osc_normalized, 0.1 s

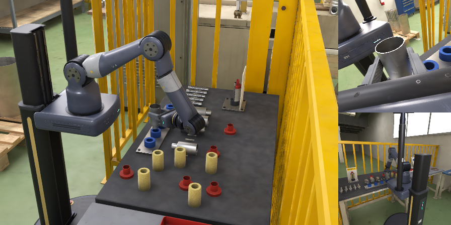R 361 61 126, -85 50 -14, 51 86 0, 48. Base. Camera 813 -1412 908, -23 86 -45, 97 26 0

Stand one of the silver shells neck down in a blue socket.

[0.001, -0.003, -0.017, 0.007, 0.002, 0.007, 0.31, 0.000, 0.000, 0.000]
